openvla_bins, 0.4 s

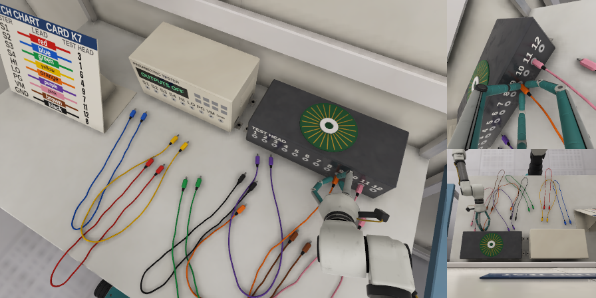R 319 84 700, 38 -34 86, -29 84 46, 15, tips 0 -8 196, 14 8 199, -15 10 199. Base. Camera 724, 0 -45 -89

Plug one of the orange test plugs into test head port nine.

128 128 128 128 128 128 30 128 123 130 128 128 129 129 127 129 128 128 128
